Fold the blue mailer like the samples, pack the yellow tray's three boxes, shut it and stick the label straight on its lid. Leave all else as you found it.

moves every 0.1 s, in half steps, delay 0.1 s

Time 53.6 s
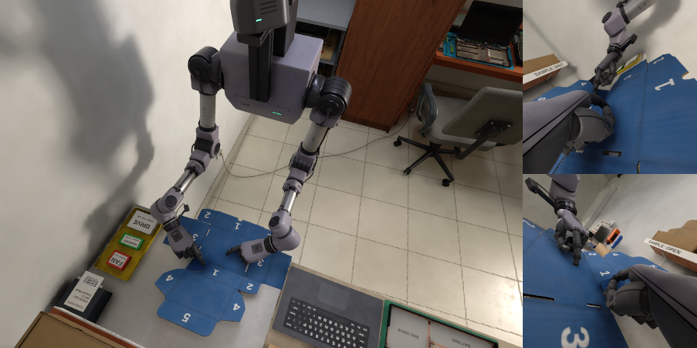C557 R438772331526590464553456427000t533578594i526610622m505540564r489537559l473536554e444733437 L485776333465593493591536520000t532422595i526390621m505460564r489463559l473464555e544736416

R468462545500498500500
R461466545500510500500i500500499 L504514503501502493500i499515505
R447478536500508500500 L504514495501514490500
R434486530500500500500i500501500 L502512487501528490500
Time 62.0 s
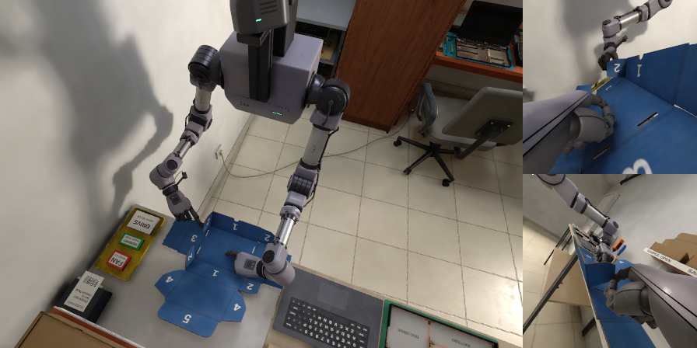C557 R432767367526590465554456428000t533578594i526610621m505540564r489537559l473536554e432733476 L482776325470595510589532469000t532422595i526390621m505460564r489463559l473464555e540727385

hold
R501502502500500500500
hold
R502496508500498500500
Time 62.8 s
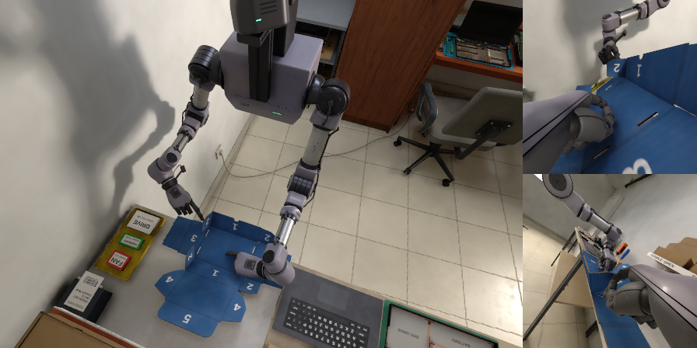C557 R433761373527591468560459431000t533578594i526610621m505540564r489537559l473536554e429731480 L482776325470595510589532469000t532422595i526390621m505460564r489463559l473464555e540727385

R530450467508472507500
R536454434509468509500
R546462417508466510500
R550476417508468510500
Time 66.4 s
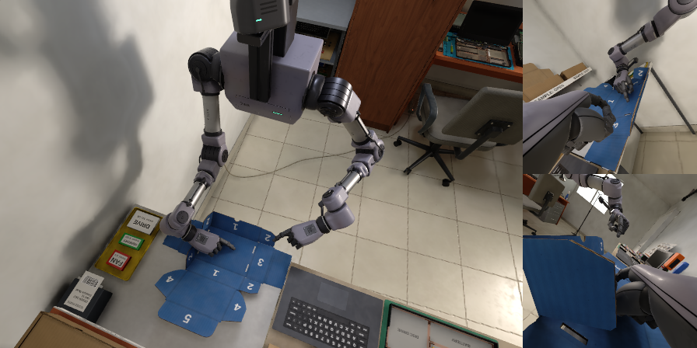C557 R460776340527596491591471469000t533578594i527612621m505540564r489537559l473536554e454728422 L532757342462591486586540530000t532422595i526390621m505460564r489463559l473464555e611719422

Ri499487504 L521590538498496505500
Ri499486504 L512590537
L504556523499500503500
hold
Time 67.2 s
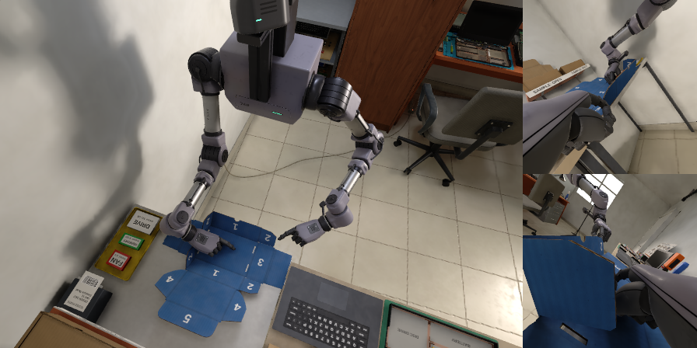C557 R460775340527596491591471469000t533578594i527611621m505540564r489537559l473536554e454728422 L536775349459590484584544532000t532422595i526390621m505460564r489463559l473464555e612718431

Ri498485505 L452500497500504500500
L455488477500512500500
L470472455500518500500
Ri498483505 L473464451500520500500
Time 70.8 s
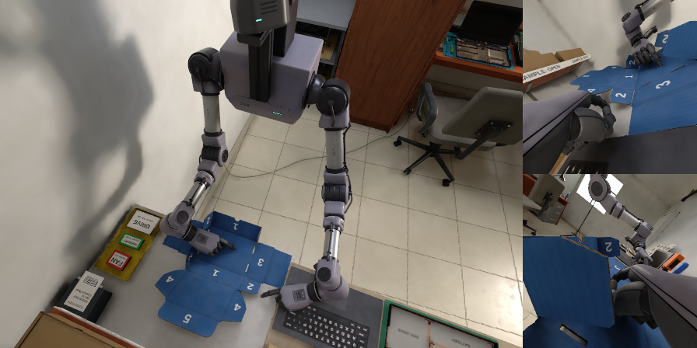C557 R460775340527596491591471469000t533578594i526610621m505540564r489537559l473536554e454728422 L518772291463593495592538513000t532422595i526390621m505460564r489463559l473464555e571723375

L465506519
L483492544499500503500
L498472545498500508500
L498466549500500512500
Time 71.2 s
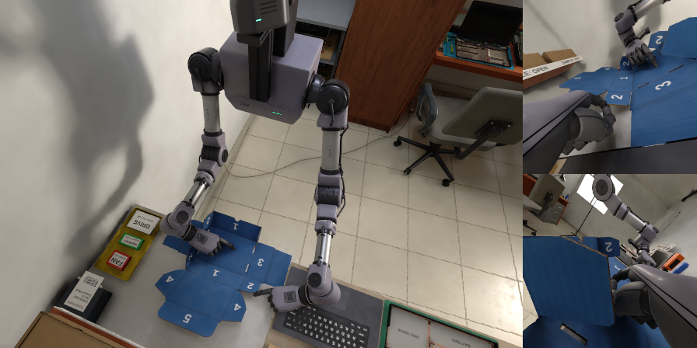C557 R460775340527596491591471469000t533578594i526611621m505540564r489537559l473536554e454728422 L513771294463593497593537507000t532422595i526390621m505460564r489463559l473464555e563721371

Ri498483504 L484470553501500511500
L471474551500500509500
L463478548499498507500
L456486548500494504500
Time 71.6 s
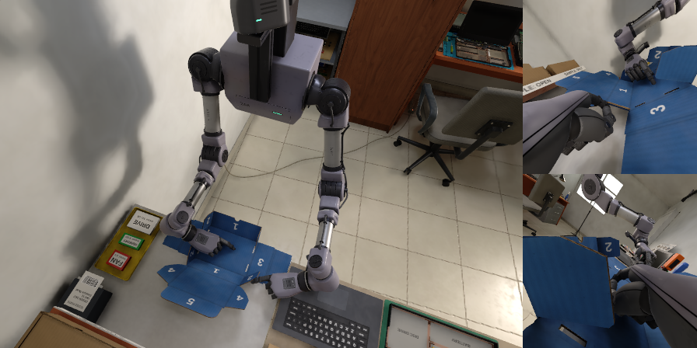C557 R460775340528596491591471469000t533578594i526610621m505540564r489537559l473536554e454728422 L509764303457590496590543507000t532422595i526391622m505460564r489463559l473464555e569726381

L449496544501492502500
L444508538501490502500
L444520531500488500500i500498499
L451528518500488500500
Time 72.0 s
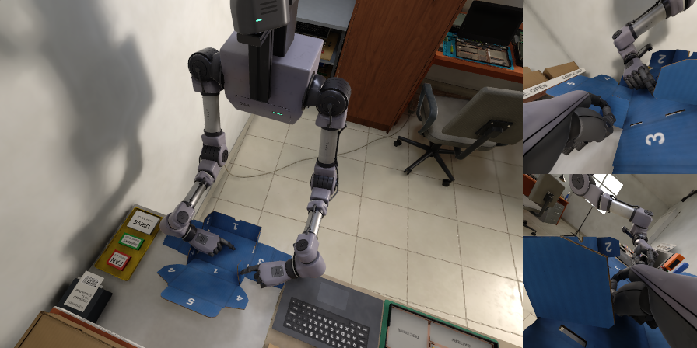C557 R460775340527596491591471469000t533578594i526610621m505540564r489537559l473536554e454728422 L498764311456590494589544513000t532422595i526391622m505460564r489463559l473464555e563731391

Ri498484504 L456530508500488500500
L465534499500490500500
L474534498500490500500
L484522500
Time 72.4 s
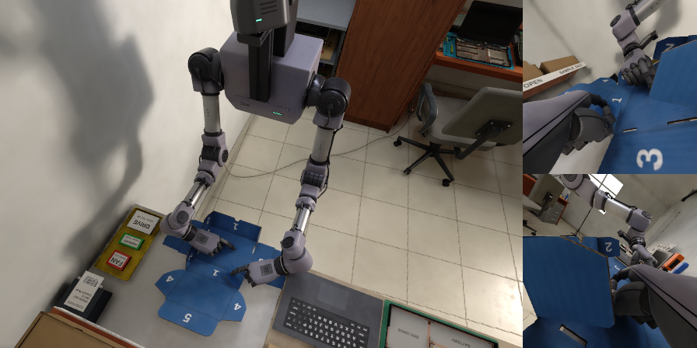C557 R460775340527596491591471469000t533578594i526610621m505540564r489537559l473536554e454728422 L490771312457590490587544520000t532422595i527389621m505460564r489463559l473464555e554733396

L498504501i500500501
L518480504499506498500i500501501
Ri498484505 L538462506499514498500
L554456498500516500500
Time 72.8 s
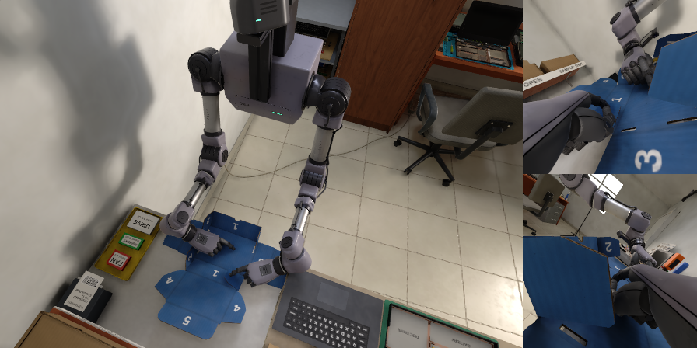C557 R460775340527596491591471469000t533578594i526610621m505540564r489537559l473536554e455728422 L491769312457590490588544519000t532422595i527389621m505460564r489463559l473464555e553733397

L560464485502516499500i500501500
L564478471502514499500
L557494459500514500500
L528520448501512497500
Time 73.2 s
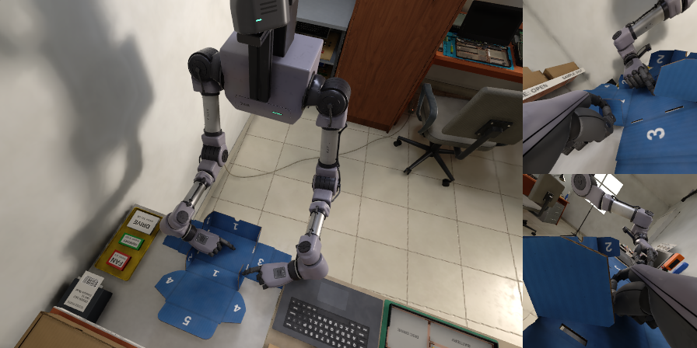C557 R460775340527596491591471469000t533578594i526611621m505540564r489537559l473536554e454728422 L504763308457590495590543510000t532422595i526390621m505460564r489463559l473464555e565731390

L493538438501510493500
L472548433501510490500
L471546440500510491500
Ri498484504 L467532470501508493500
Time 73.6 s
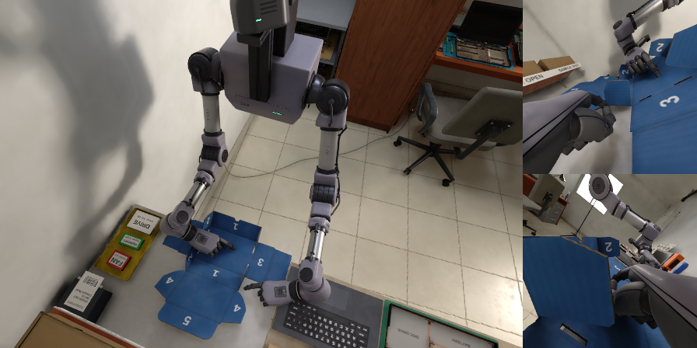C557 R460775340527596491591471469000t533578594i526610622m505540564r489537559l473536554e454728422 L503771295460592499592540503000t532422595i526390621m505460564r489463559l473464555e560723374

L464518502500504496500
L467508519499506498500
L477500520500512500500
L489492517501522502500
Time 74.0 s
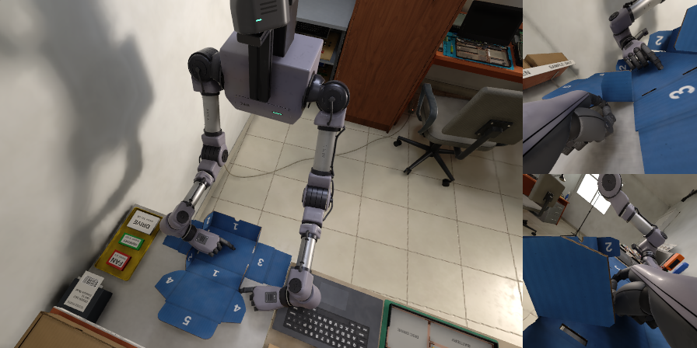C557 R460775340527596491591471469000t533578594i526610621m505540564r489537559l473536554e454728422 L496774294462593501593538498000t532422595i526391622m505460564r489463559l473464555e551717367

L498486517501528502500
L505482522501530502500i500498499
L508482527501528502500
L510484534502526503500i500497499
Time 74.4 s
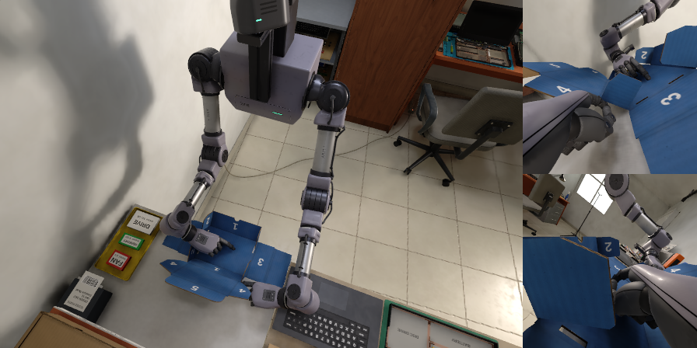C557 R460775340527596491591471469000t533578594i526610621m505540564r489537559l473536554e454728422 L496771298462592508590539481000t532422595i526392622m505460564r489463559l473464555e549713362

R498516505503500505500 L510484534502522503500
R498520505500500500500 L507488521501514502500i500497499
R498524505499500494500
R498526505497498490500
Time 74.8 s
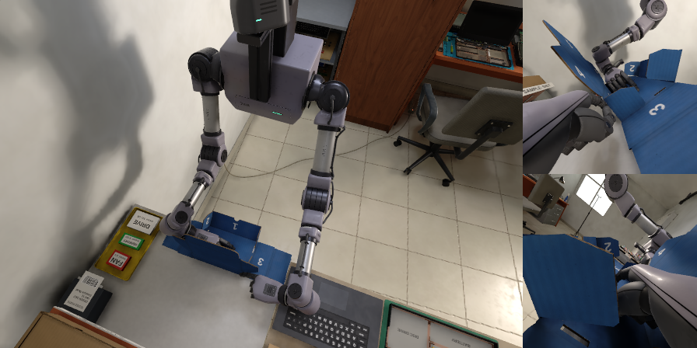C557 R460776340531595489590468470000t533578594i526610621m505540564r489537559l473536554e454728422 L497768303462591513586541470000t532422595i526390622m505460564r489463559l473464555e549713362

R498524505497498490500 L506502499
R498520505 L523502485i500498499
L538500474
L529498479
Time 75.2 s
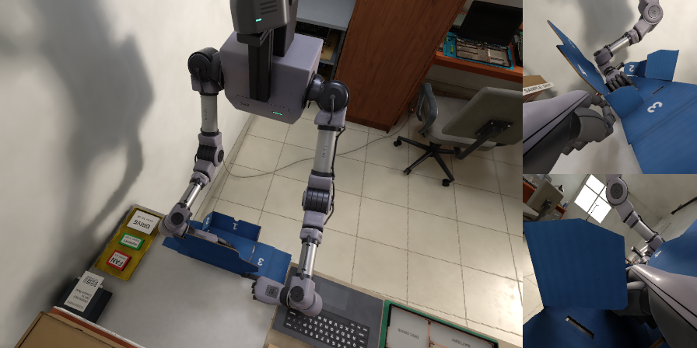C557 R460777339536592487588462472000t533578594i526610621m505540564r489537559l473536554e450728422 L500768301462591514586541470000t532422595i527388621m505460564r489463559l473464555e550711360

R499520507i499486504 Li500501501
Li500502501
hold
R499520507503500498500
L505500502500496500500
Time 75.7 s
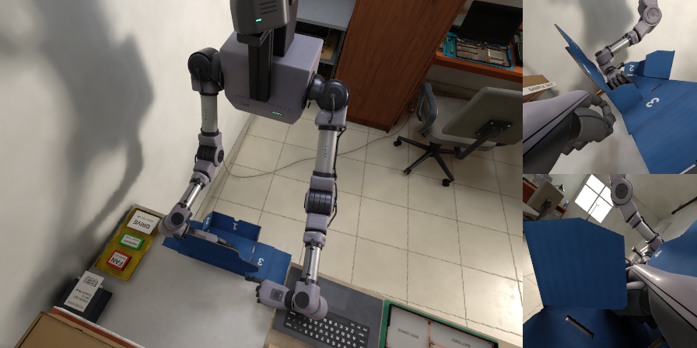C557 R460777339536592487588462472000t533578594i526610621m505540564r489537559l473536554e450728422 L503768299462591514586541470000t532422595i526390621m505460564r489463559l473464555e551708357

L522500502500486500500
L537498505500476500500
L543496511499470503500
Ri499486503 L543494515499466503500
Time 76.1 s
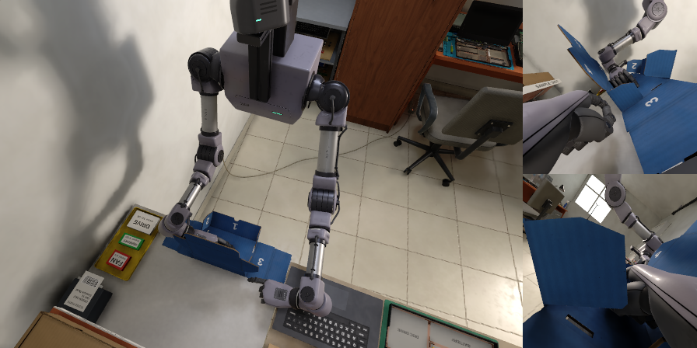C557 R460777339536592486588462473000t533578594i526610621m505540564r489537559l473536554e450728422 L506767299461591510589541477000t532422595i526390622m505460564r489463559l473464555e556714363

L542494518502464503500
L540494519502466503500
Ri499485504 L538494518499466503500
L536494519499464503500
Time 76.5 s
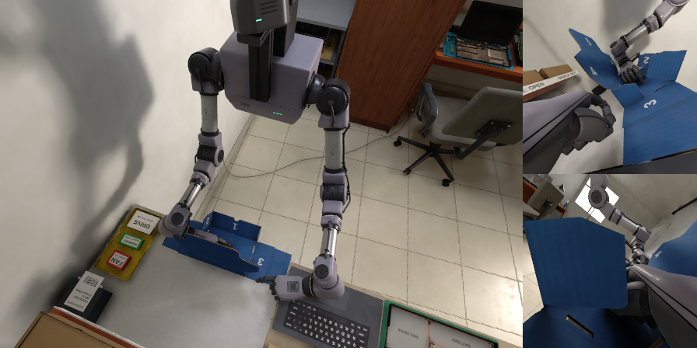C557 R460777339536592487588462472000t533578594i526610621m505540564r489537559l473536554e450728422 L515766302458591501591542499000t532422595i526390622m505460564r489463559l473464555e571724377

Ri498484504 L533494518499464503500
L532494516499468503500
L517498511499482503500
Rt499499501 L507500505
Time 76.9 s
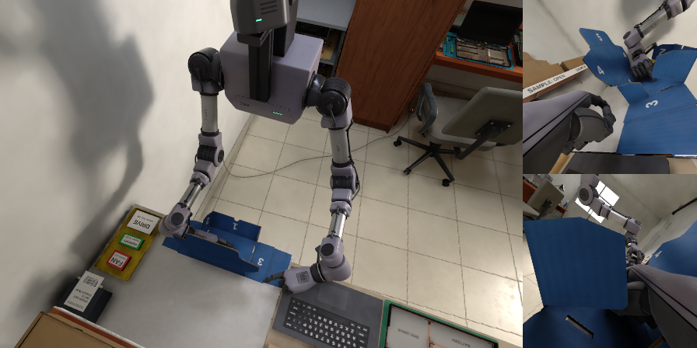C557 R460777339536592487588462472000t533578594i526610621m505540564r489537559l473536554e450728422 L522764305458590490588543521000t532422595i526390622m505460564r489463559l473464555e583727391

hold
Ri498484505
Rt500500501
R499520507
Ri498485504
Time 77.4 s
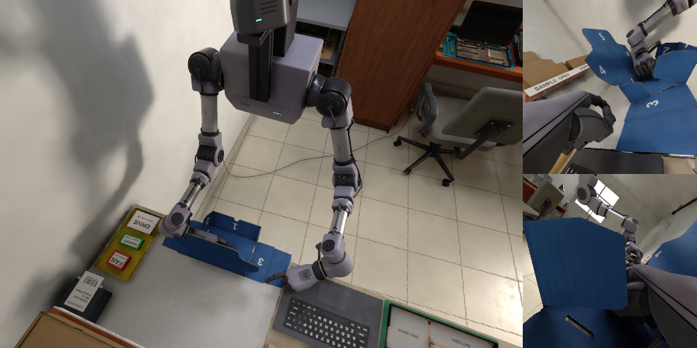C557 R460777339536592487588462472000t532578595i526610621m505540564r489537559l473536554e450728422 L523764305458590488587544523000t532422595i526390622m505460564r489463559l473464555e585727392

Rt501499500 L499502503
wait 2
L503502510500498500500
Ri499486504 L514502545501494502500
L523504583499490503500
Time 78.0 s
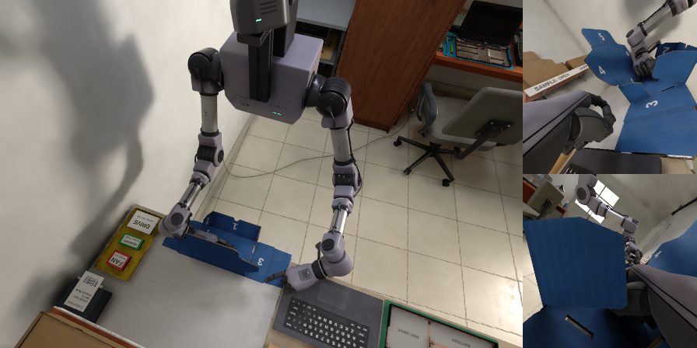C557 R460777339536592486588461473000t533578594i526610622m505540564r489537559l473536554e450728422 L523764307458590488586544524000t532422595i526390622m505460564r489463559l473464555e585728393

L529506605499490503500
L526506609498490505500
L521510607498490508500
L517516609498490508500
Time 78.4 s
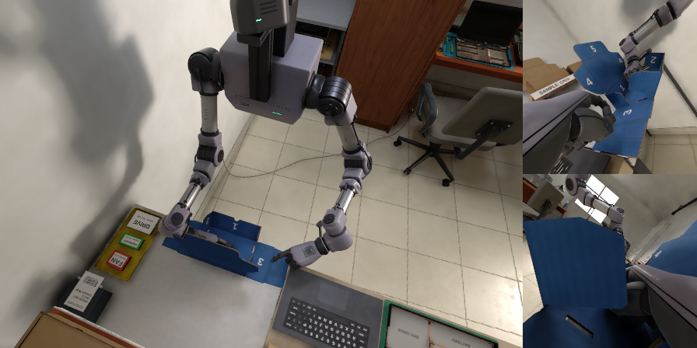C557 R460777339536592487588461473000t533578594i526610621m505540564r489537559l473536554e450728422 L528765327456588483583547530000t532422595i526390622m505460564r489463559l473464555e599726412

Rt499500501 L509522607497490511500
L502524606496492514500
Ri499486504 L487526596497492511500
L471526583498494508500
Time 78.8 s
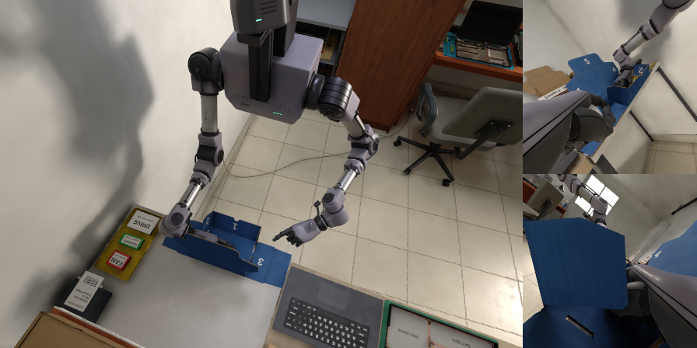C557 R460777339536592487588461472000t532578595i526610621m505540564r489537559l473536554e450728422 L529769349451584478577554534000t532422595i526390622m505460564r489463559l473464555e608720432

Ri499487504 L446526562
L431524545
L430514523
Rt501499500 L441502505
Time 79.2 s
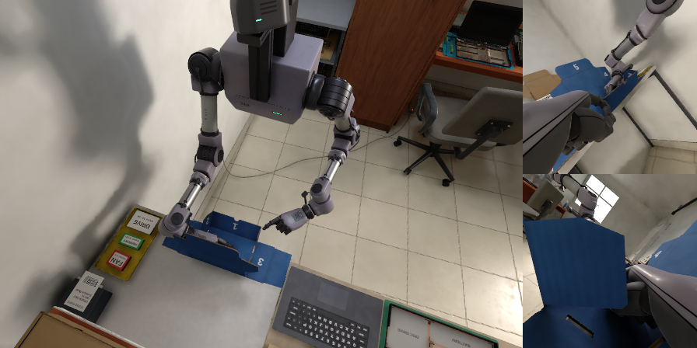C557 R460777339536592487588462472000t532578595i526610621m505540564r489537559l473536554e450728422 L517774361449583476575556536000t532422595i526390622m505460564r489463559l473464555e594724449

L462488485503500496500
L474476469503500494500
L484468459504500491500
R502520508503502498500 L487466459504500491500
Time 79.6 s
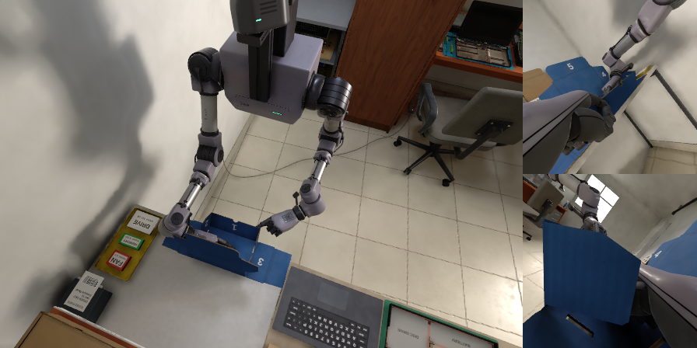C557 R460777339536592487588462472000t533578594i526610621m505540564r489537559l473536554e450728422 L509771356452585477576553536000t532422595i526391622m505460564r489463559l473464555e578729451

R501522511503508496500 L493478474i500498499
R503524514503514494500
R504524519502516492500i499486503 Li500496498
R505526522502516492500 L506502506i500496498
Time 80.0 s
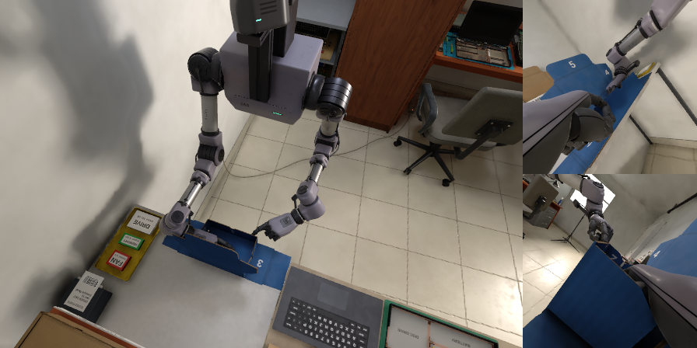C557 R460777339536592484586460468000t533578594i526609622m505540564r489537559l473536554e451729424 L508767351455586478578550537000t532422595i526392622m505460564r489463559l473464555e573732446

R504526519501512493500i499488503 L519500510
Rt500500501 L539498513
Ri499488503 L556506510496500509500
Ri499488503 L564514503492502518500i500501501
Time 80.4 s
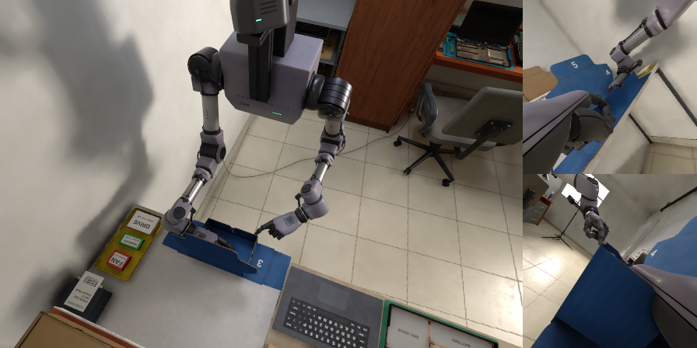C557 R460777340537591481583459463000t533579593i526609621m505540564r489537559l473536554e452731428 L513767353454586478578551537000t532422595i527388620m505460564r489463559l473464555e579731446

L565518498490502524500
Rt499498502 L559518495492500523500
L547514494492498518500
L527506499
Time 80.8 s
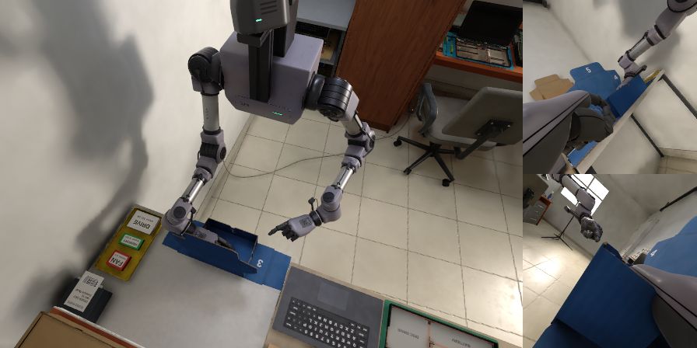C557 R460777340537591481583459463000t533579594i526609621m505540564r489537559l473536554e452731429 L525770351442577473570564532000t532422595i527389621m505460564r489463559l473464555e606721438

L510502501498500505500
Ri499489503
Rt500497503
hold
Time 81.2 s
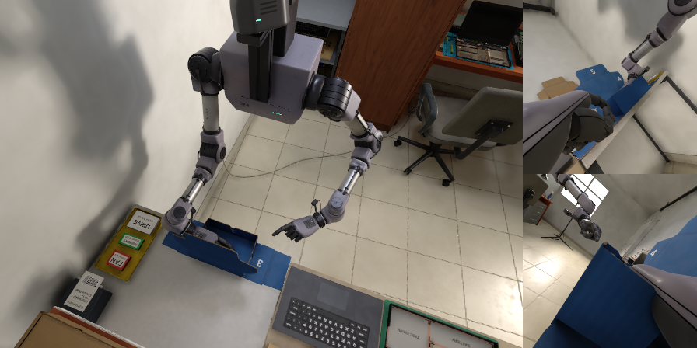C557 R460777340537591481583459463000t532579594i526609621m505540564r489537559l473536554e452731429 L527770351439574471567567531000t532422595i527389621m505460564r489463559l473464555e611718434

Rt501497503
Ri499490503
L499500507
Rt501497504
L501502506
Rt500496504i499490503
hold
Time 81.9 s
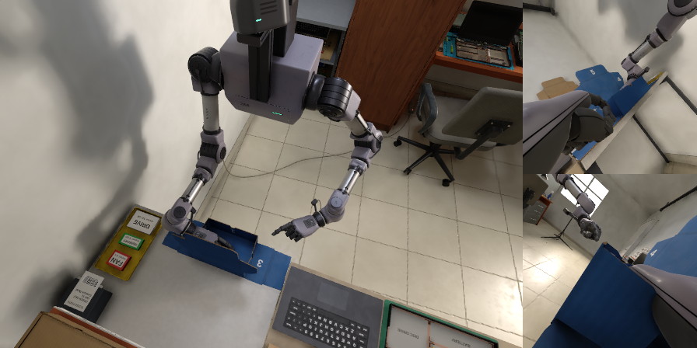C557 R460777340537591481583459463000t533579594i526609621m505540564r489537559l473536554e452731429 L527770351439574471567567531000t532422595i527389621m505460564r489463559l473464555e611718434

Ri499491503
L500514504497496506500
L497534502490492519500
Ri499492503 L495546498485488527500
Rt501495504 L493546495483486530500
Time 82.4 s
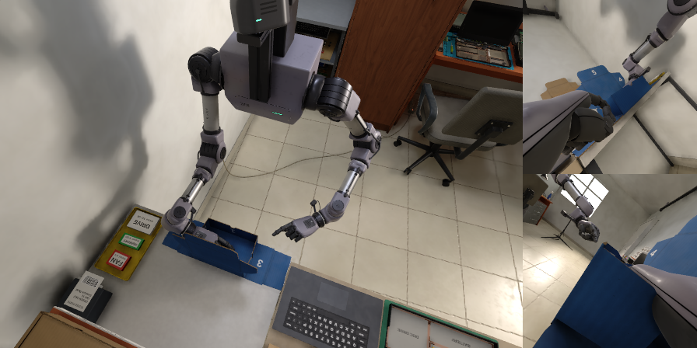C557 R460777340537591481583459463000t532579594i526609622m505540564r489537559l473536554e452731429 L527773351436570468562572531000t532422595i527389621m505460564r489463559l473464555e609719434

L495544496484486529500
Rt501495505i499492503 L494542494484488529500
R502524512 L492546493483488528500
Ri499493502 L488548491484488525500
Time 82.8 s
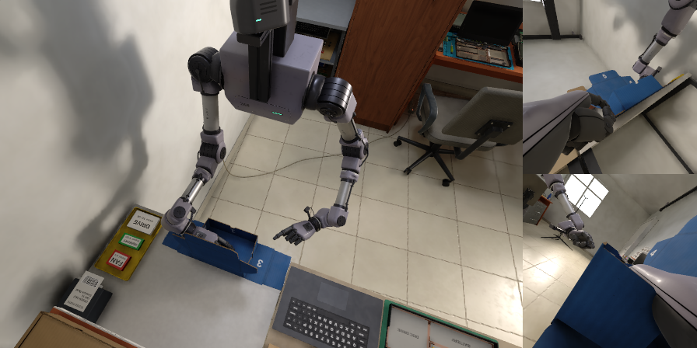C557 R460777340537591481583459463000t533578593i526609622m505540564r489537559l473536554e452731429 L525782349427550454543586526000t532422595i527389621m505460564r489463559l473464555e598727431

L487552484490492519500
L485552477493496513500
Rt500495506 L482536469
L481518462
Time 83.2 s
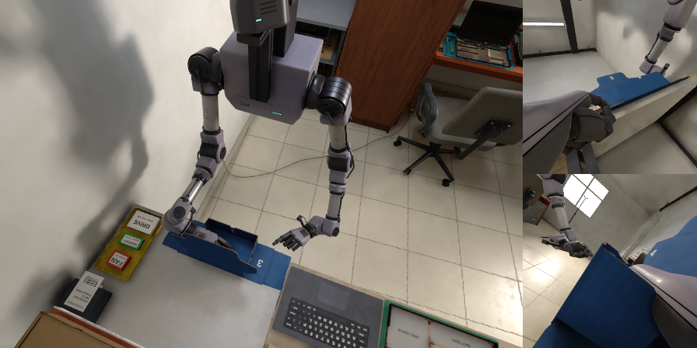C557 R460777340537591481583459463000t533578594i526609622m505540564r489537559l473536554e452731429 L522791344424534445528594520000t532422595i527389621m505460564r489463559l473464555e583733418

L491492471503502496500
L498470485505502493500
Ri499494502 L504456500508506489500
L506454503510510485500
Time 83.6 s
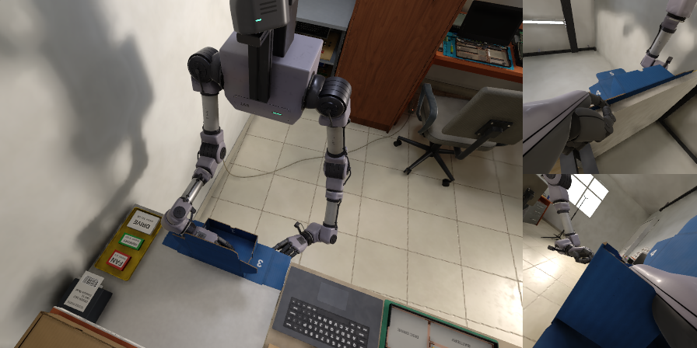C557 R460777340537591481583459463000t533578594i526609622m505540564r489537559l473536554e452731429 L519790337424536446529593520000t532422595i526390621m505460564r489463559l473464555e581734413

Rt500494506 L504454500512516480500
L503458498514520476500
L501460497514522476500
L498462497512522477500i500497499
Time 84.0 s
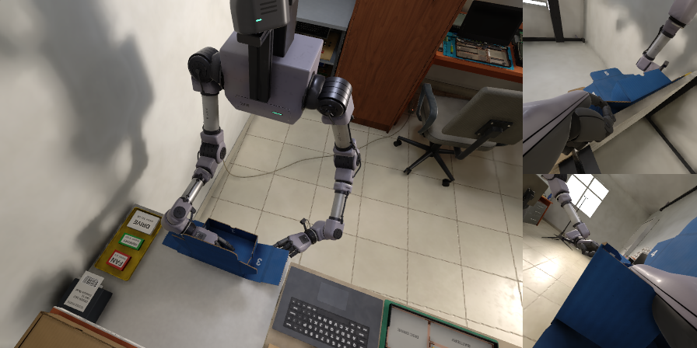C557 R460777340537591482583459463000t533578594i526609622m505540564r489537559l473536554e452731428 L520781337425550458544586524000t532422595i526392622m505460564r489463559l473464555e592730421

L493464492510522476500
Ri500495501 L488464491510524476500i500496498
L481466490510524476500i501495498
L476468490509524475500
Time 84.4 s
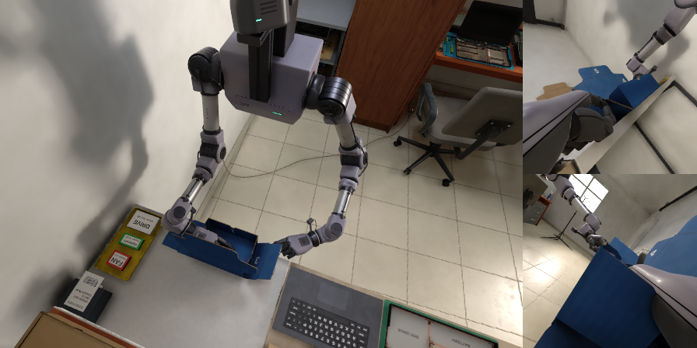C557 R460777340537591481583459463000t533578594i526609622m505540564r489537559l473536554e452731429 L519774336429566474562576521000t532422595i526393622m505460564r489463559l473464555e597728419

L471470489506524474500i501495498
L469472490507522476500i501495498
L476482493505516481500i501494498
L488494500502508492500
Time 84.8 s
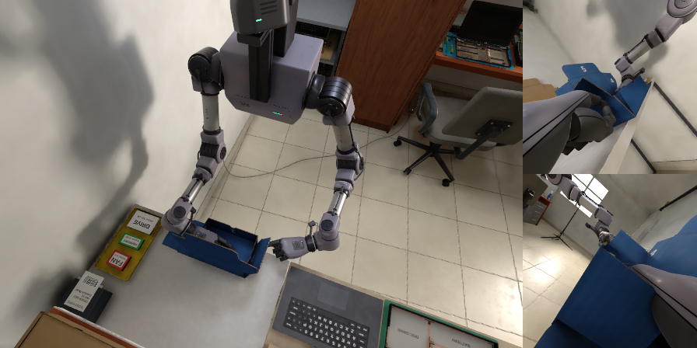C557 R460777340537591482583459462000t533578594i526609621m505540564r489537559l473536554e452731429 L514768334439578489577562513000t532422595i526394622m505460564r489463559l473464555e591730414

Rt501493506 L505510509498496505500i501491496
L519522517498482517500i501490496
L530530525497472520500i501489496
Ri499495502 L535532531497468515500
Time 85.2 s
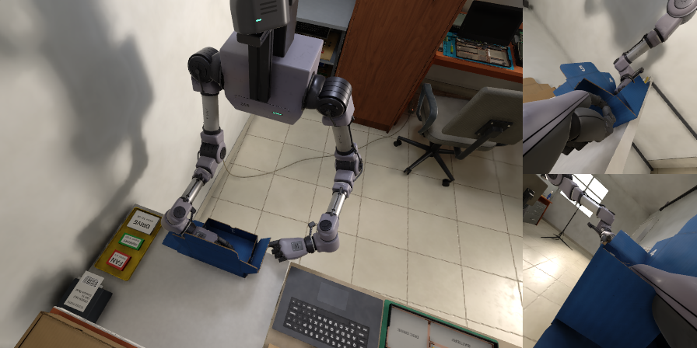C557 R460777340537591481583459462000t533578594i526609621m505540564r489537559l473536554e452731429 L515768334438578488576563514000t532422595i526392622m505460564r489463559l473464555e592730414

L537534534499466507500i501494498
L538532539502466499500i500496498
Rt500493507 L543516524505472488500
Ri500495502 L549492502509484479500i500500499
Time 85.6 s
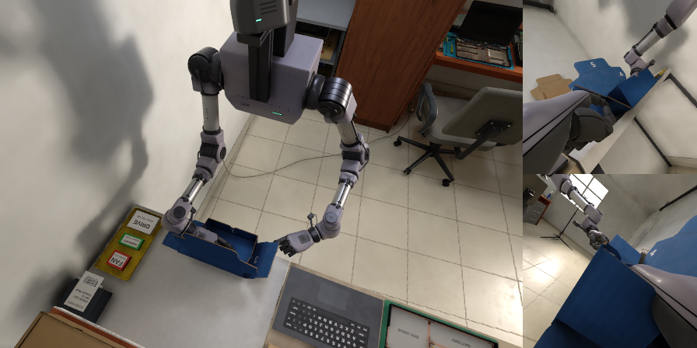C557 R460777340537591481583459462000t533578594i526610621m505540564r489537559l473536554e452731429 L522774339438574472567568531000t532422595i527383619m505460564r489463559l473464555e600726427

L554474481513492474500i500501500
L553468475515492473500i499507503
Rt501492508i500496502 L549462468514488476500
L544458460514486476500
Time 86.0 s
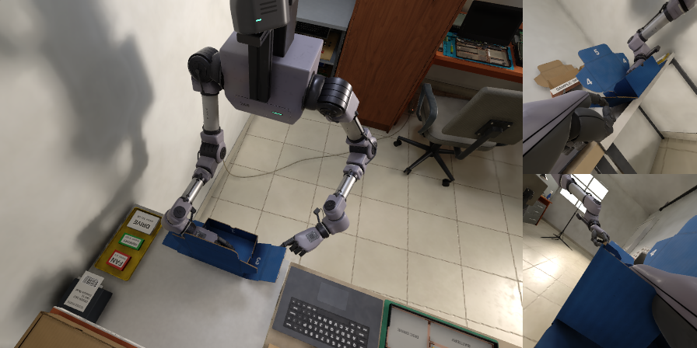C557 R460777340537591481583459462000t533578594i526610622m505540564r489537559l473536554e452731429 L533771337454585474574553542000t532422595i527384619m505460564r489463559l473464555e607721429

L532468466510488481500i500502501
Ri500497501 L515486485504494491500
hold
hold
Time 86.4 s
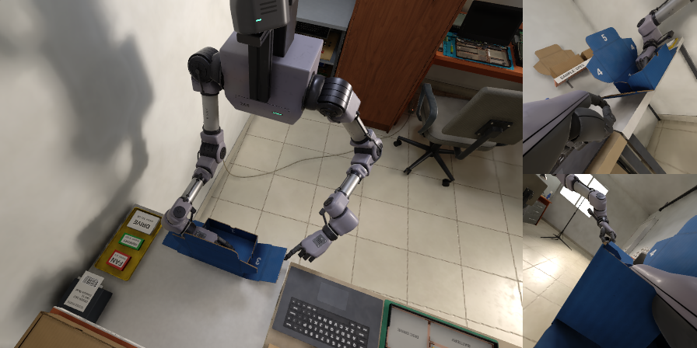C557 R460777340537591481583459462000t533578594i526610622m505540564r489537559l473536554e452731429 L539764330466591477576541551000t532422595i527389621m505460564r489463559l473464555e610720425

Rt500492508
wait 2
L502504503
Ri500497500
L502502503
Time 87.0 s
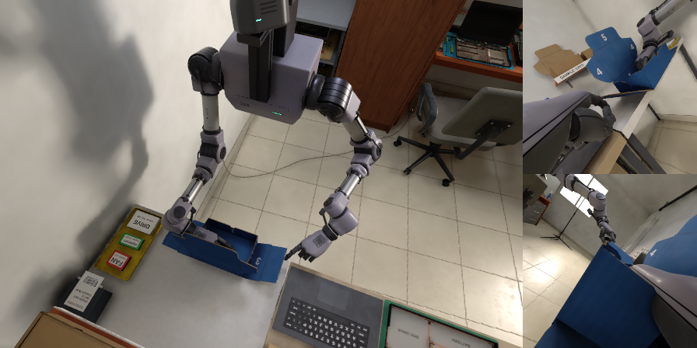C557 R460777341537591481583459462000t533578594i526610622m505540564r489537559l473536554e452731429 L539765330466591477576541551000t532422595i526390621m505460564r489463559l473464555e610720425

hold
Ri500497501
Lt500501500
Lt500510511i500501501m500502507r500501502
Ri500496502 Lt496535527i500503502m500497530r501505516l501503508
Lt490562531i499505503m500473554r500484551l500499533
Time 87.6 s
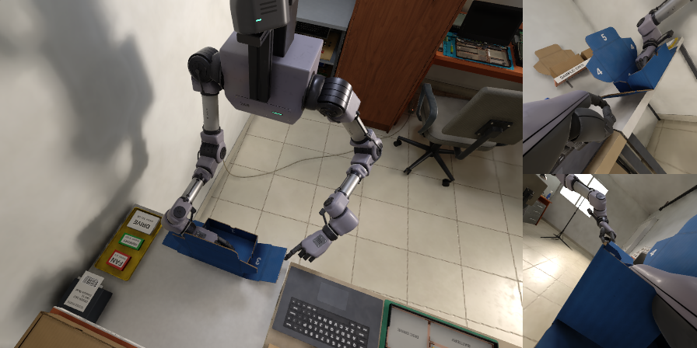C557 R460777341537591481583459462000t533578594i526610621m505540564r489537559l473536554e452731429 L539765330466591477576541551000t532424597i526390621m505460565r489463559l473464555e610720425

Lt487568520m500440552r497450560l495471552
Lt487552505r495433543l487436540
Rt501492507i500497501 Lt491534496r495445514l487437515
Lt495518495m500482499
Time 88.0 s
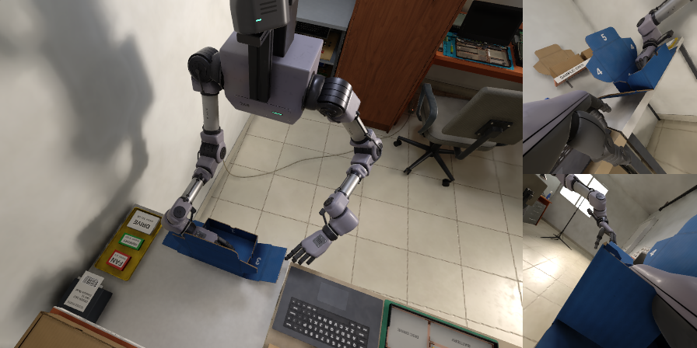C557 R460777341537591481583459462000t532578594i526610621m505540564r489537559l473536554e452731429 L539765330466591477576541551076t520494627i526394624m505412626r487423622l469438608e610720425

Lt498510497r499489498l497487495
hold
Ll499497499
Ll500499500
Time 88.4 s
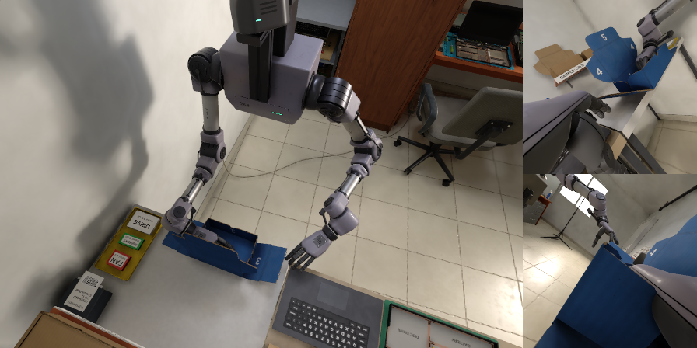C557 R460777340537591481583459462000t533579593i526610621m505540564r489537559l473536554e452731429 L539765330466591477576541551096t515513623i526395624m505394625r484394622l461399604e610720425

Ll500499500
Lt500494501m500502500r500501500
Rt500493508 L496500497501510502500t500491501i500504501m500505500r500504500l501503501
L487498489500524504500t500488501i499507501m500508500r501508500l501505502
L480494481497534506500t500489501i499510501m500510501r501510500l501506503
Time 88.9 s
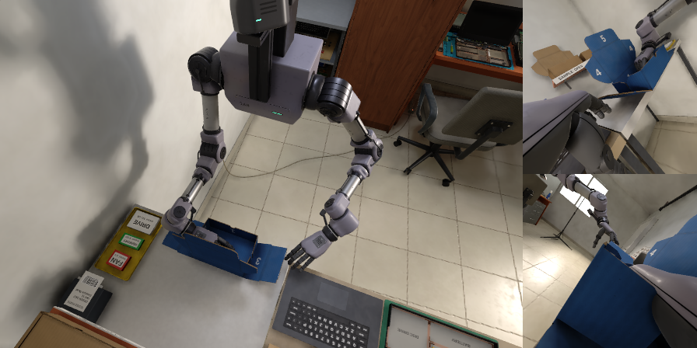C557 R460777341537591481583459462000t532579593i526610621m505540564r489537559l473536554e452731429 L539765330464591479578542547093t515506624i526397625m505398625r484397622l461402605e610719424

L475492480497536506500t500489500i499510500m500511500r501510500l501505502
Rt501493507 L470488483497534506500t500489500i499510500m500511500r501510500l501506502
L464482488498532508500t499489500i499510500m500511500r501511500l502508502
L460476497499526507500t499494500i499510500m500511500r501511500l502509501
